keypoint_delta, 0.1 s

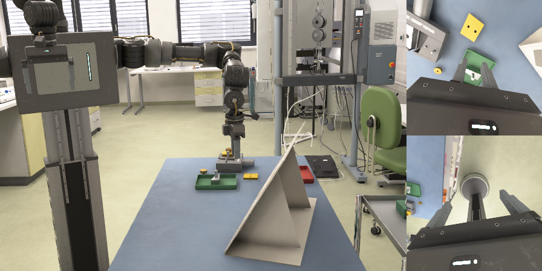R -455 149 1216, 0 100 0, -91 0 -42, 110. L 102 455 1469, 1 100 0, 16 0 -99, 32. Base. Camera 562, -1 25 97, 100 4 0

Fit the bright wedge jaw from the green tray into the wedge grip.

R500500500 L450502490491500500506499502 B500500500
